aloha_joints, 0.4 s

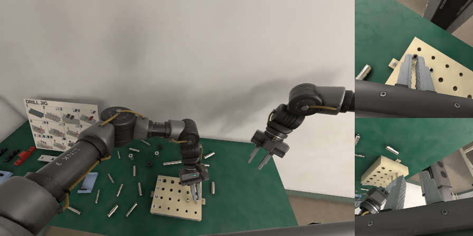R joints 103 61 -123 116 -63 31 9, 343 -332 209, -41 40 -82, -70 -71 0, 30. L joints 73 -11 -106 80 -67 26 10, 269 -97 97, -65 -9 -75, -14 99 0, 9. Torso joints 848. Base. Camera 130 -6 724, 68 -5 -73, -8 -100 0
[1.266, -0.198, -1.851, 1.395, -1.177, 0.449, 0.182, 0.08, 1.805, 1.065, -2.144, 2.023, -1.106, 0.549, 0.149, 0.27, 0.848, 0.000, 0.000, 0.000]

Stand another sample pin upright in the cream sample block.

[1.249, -0.204, -1.871, 1.366, -1.167, 0.445, 0.160, 0.00, 1.805, 1.065, -2.144, 2.023, -1.107, 0.549, 0.148, 0.27, 0.848, 0.000, 0.000, 0.000]
